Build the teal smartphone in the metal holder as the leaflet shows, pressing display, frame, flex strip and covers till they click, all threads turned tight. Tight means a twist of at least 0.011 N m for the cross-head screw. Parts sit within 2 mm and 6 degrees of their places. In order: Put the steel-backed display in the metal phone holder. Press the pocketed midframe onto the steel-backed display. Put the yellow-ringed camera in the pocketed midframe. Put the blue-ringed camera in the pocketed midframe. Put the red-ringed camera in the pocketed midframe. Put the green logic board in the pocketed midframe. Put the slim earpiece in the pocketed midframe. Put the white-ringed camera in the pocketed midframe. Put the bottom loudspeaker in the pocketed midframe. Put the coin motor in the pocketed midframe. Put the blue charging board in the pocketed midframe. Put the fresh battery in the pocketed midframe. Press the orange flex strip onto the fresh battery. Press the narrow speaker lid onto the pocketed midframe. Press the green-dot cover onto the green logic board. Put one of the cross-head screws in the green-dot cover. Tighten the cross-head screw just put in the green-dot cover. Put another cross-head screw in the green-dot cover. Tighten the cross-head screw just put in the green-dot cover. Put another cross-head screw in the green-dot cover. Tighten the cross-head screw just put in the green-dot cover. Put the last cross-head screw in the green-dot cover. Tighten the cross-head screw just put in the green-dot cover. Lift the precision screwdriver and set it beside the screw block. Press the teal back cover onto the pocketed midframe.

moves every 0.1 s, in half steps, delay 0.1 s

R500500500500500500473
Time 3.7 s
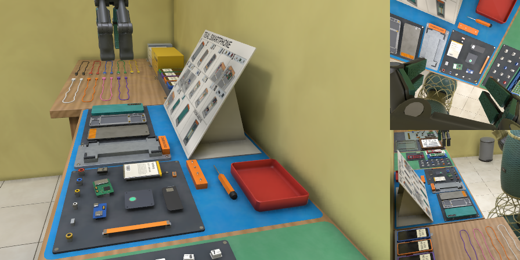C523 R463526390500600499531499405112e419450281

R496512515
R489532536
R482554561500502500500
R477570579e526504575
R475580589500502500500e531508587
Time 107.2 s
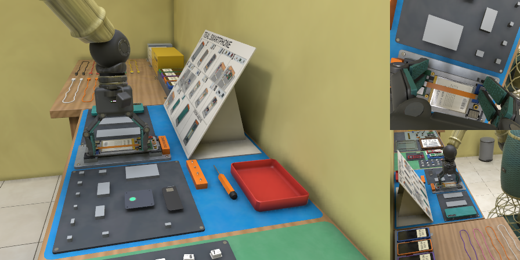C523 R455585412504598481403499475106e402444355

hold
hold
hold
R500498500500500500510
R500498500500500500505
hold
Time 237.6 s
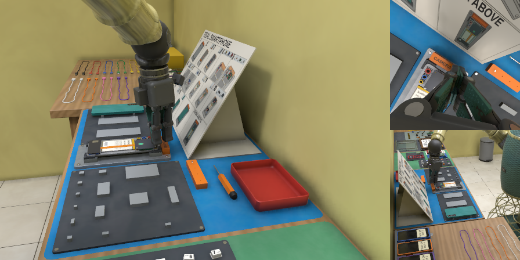C523 R480580421507600504561500421000e447473313

R487502509500392500500e535558468
R484502506502394501500e534558472
R483500502501394502500e531554475
R484500500500392500500e528552480
R484502498500394500500e525550484
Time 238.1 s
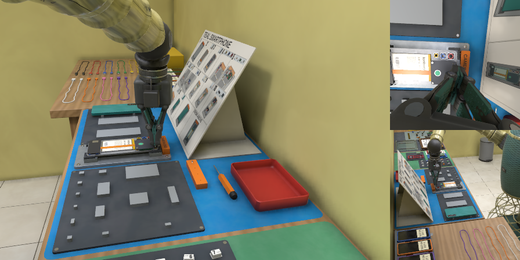C523 R476580422499600508599501510000e456488304

R485502494500396500500e522548487
R488500491500398500500e520544489
R488500489500398500500e517540492
R490500489499396502500e515536491
R495502486499396502500e514534495
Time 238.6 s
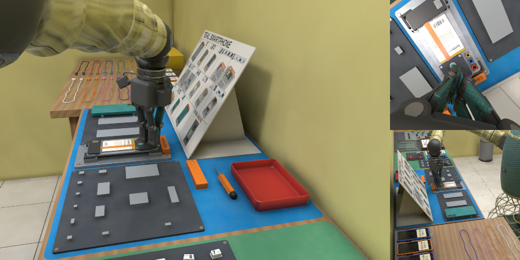C523 R472580420492600503547501588000e462500301

R497506489500416500500e511528497
R497510495500458500500
R498512501500508500500
R502510509500560500500e495486503
R505508514499592502500e490476506
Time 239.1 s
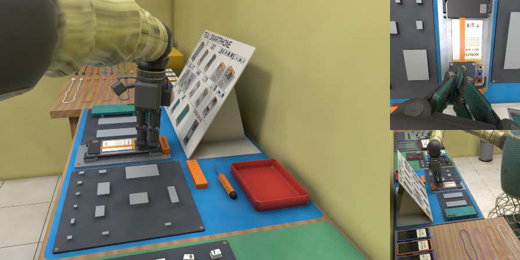C523 R472581419492600501512500599000e464506300

R507508514499604502500e488470507
R509508513500606500500e485466509
R510508511500606500500e485462511
R512508509500606500500e482460512
R513508505499606502500e479456515
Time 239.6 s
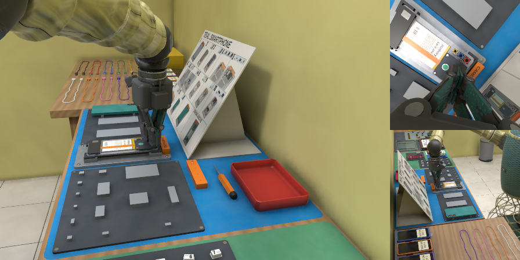C523 R474581422496600507588500548000e460497302

R514508504500606500500e477454517
R515508500500606500500e474452520
R513508497500608500500e471448525
R512508495500610500500e468446529
R510508492500612500500e465444532
